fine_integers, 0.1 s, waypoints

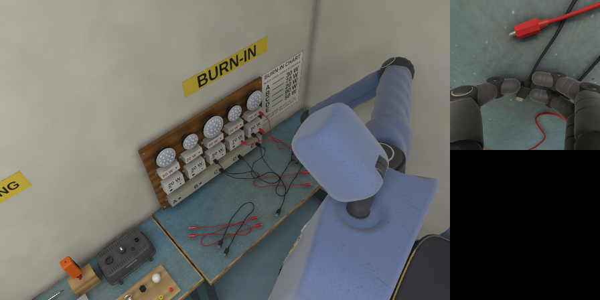R 482 -752 5, 4 -20 -98, 89 45 -5, 16, tips 0 -19 158, 15 20 159, -15 19 160. Base. Camera 8 395 1424, 47 -50 -73, -78 -61 -8
48176,-75209,540,15579,25503,-2255,1553,0,-1886,15847,1517,1965,15868,-1517,1869,16018,0,0,0

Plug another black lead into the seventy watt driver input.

47981,-75345,-211,15635,25473,-2464,938,0,-1758,15864,1517,1605,16036,-1517,1528,16018,-1,3,-1
